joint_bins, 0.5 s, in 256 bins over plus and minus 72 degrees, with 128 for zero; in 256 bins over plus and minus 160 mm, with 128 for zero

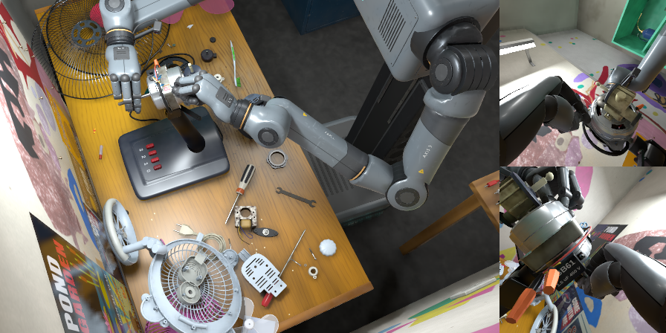R joints 56 21 -25 35 -63 68 85, 709 -14 378, 18 61 -77, 8 77 63, 0, tips 16 48 121, 24 54 126, 6 49 123, -14 43 56. L joints 15 30 -31 117 7 -13 11, 610 21 445, 77 -44 -46, -23 48 -85, 0, tips 13 -55 116, 23 -36 115, 6 -46 72, -13 -40 63. Torso joints 770. Base. Camera 675 587 1384, -16 -35 -93, -94 33 4

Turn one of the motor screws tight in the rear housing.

128 128 128 127 128 128 128 0 128 128 128 128 128 128 128 128 128 128 128 128 135 138 123 130 131 121 128 0 128 130 130 127 130 128 128 128 130 128 128 129 128 128 128 128
